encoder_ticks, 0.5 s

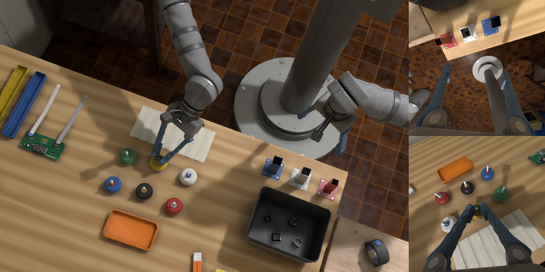R joints 80 31 -97 84 57 -72 -81, 753 -183 57, 70 -9 -71, -13 -99 0, 15. L joints 83 41 -78 113 131 -123 100, 472 158 150, 0 0 -100, -24 -97 0, 124. Camera 1110 132 1492, -31 -16 -94, -55 83 4
2954,2400,948,2998,2700,1230,1122,15,2993,2514,1165,3329,3536,647,3187,124

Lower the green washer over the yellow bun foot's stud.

2951,2400,947,3000,2695,1232,1125,11,2993,2514,1165,3329,3537,647,3187,124
